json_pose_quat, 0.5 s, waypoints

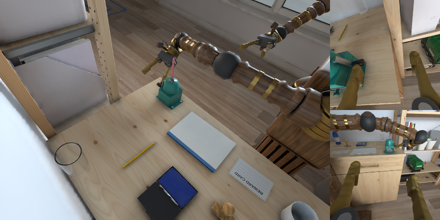R 405 -58 119, 13 98 -14, 95 -16 -25, 100. L 618 380 42, -9 86 -50, 100 8 -5, 100. Camera 142 822 596, 42 -48 -77, -69 -72 8
{"right": {"position": [0.405, -0.058, 0.119], "rotation": [0.493, -0.626, -0.420, -0.434], "gripper": 0.100}, "left": {"position": [0.618, 0.380, 0.042], "rotation": [0.380, -0.596, -0.628, -0.324], "gripper": 0.100}}

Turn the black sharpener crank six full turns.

{"right": {"rotation": [0.492, -0.626, -0.420, -0.435]}, "left": {"position": [0.619, 0.411, 0.032], "rotation": [0.379, -0.596, -0.628, -0.325]}}
